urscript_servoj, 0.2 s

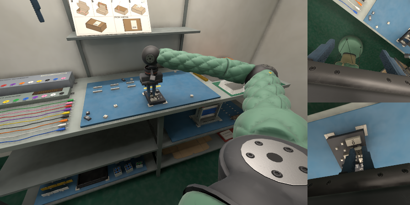R joints 74 77 -66 123 91 -98 -113, 604 -434 67, 0 0 -100, 36 93 0, 17. L joints 125 25 -88 97 -57 102 -104, 641 -27 436, 0 0 -100, 0 -100 0, 110. Torso joints 487. Base. Camera 128 -59 461, 62 -51 -60, -64 -77 0
servoj([1.2870, 1.3385, -1.1599, 2.1521, 1.5847, -1.7109, -1.9757]) # right
rq_move(216) # right
servoj([2.1786, 0.4434, -1.5341, 1.6998, -0.9869, 1.7716, -1.8121]) # left
rq_move(0) # left
set_torso([0.487])
set_base([0.000, 0.000, 0.0000])

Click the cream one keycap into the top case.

servoj([1.2788, 1.3378, -1.1631, 2.1537, 1.5771, -1.7025, -1.9743]) # right
rq_move(227) # right
